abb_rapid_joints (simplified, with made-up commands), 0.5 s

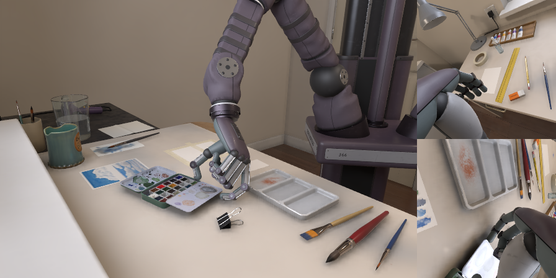R joints 38 17 -3 110 -151 -23 34, 551 -512 19, 29 -50 -82, 46 82 -34, 35, tips 15 6 128, 15 78 129, 6 35 80, -9 33 71, -22 31 63. L joints -12 23 23 92 124 -55 -125, 564 -28 205, 0 0 -100, -100 0 0, 114, tips 15 24 137, 21 -109 141, 4 -109 141, -13 -110 136, -28 -111 118. Torso joints 358. Camera 1138 -419 338, -93 -15 -33, -16 99 0
T_ROB_R: MoveAbsJ [38.3,17.3,-2.8,110.3,-151.2,-23.3,34.5], v10, fine, tool0;
T_ROB_R: g_MoveTo 34.9;
T_ROB_R: Set_thumb [15.0,6.4,128.2];
T_ROB_R: Set_index [14.7,77.9,129.0];
T_ROB_R: Set_middle [6.4,34.5,79.6];
T_ROB_R: Set_ring [-8.6,32.5,70.5];
T_ROB_R: Set_little [-22.1,31.4,62.7];
T_ROB_L: MoveAbsJ [-12.4,23.4,23.4,91.9,124.2,-54.8,-125.3], v10, fine, tool0;
T_ROB_L: g_MoveTo 114.2;
T_ROB_L: Set_thumb [15.0,24.4,137.4];
T_ROB_L: Set_index [21.1,-109.2,140.6];
T_ROB_L: Set_middle [4.0,-109.3,140.5];
T_ROB_L: Set_ring [-12.6,-110.0,135.9];
T_ROB_L: Set_little [-28.1,-111.1,118.1];
Set_torso [358.1];

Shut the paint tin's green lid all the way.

T_ROB_R: MoveAbsJ [37.0,14.8,-5.9,108.7,-152.4,-27.8,35.4], v50, fine, tool0;
T_ROB_R: g_MoveTo 35.2;
T_ROB_R: Set_thumb [15.7,5.5,128.3];
T_ROB_R: Set_index [14.8,77.2,129.6];
T_ROB_R: Set_middle [6.4,34.7,79.2];
T_ROB_R: Set_ring [-8.6,32.5,70.6];
T_ROB_R: Set_little [-22.1,32.1,63.1];
